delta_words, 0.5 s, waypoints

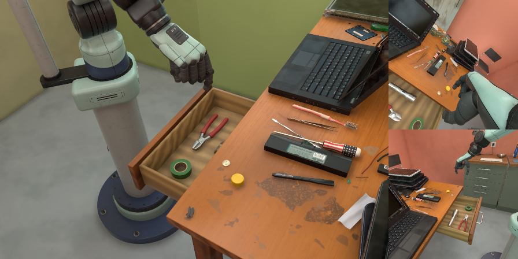R -51 467 634, -1 100 0, 85 1 -52, 39, tips 15 9 124, 15 83 125, 6 44 75, -10 40 66, -21 39 59. Camera 1447, -7 70 71, 100 10 0

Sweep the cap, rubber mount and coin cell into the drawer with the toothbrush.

R right 72 down 34 away 39 cw 25 close 11t500507500i500490500m500500500r500500500l499500501
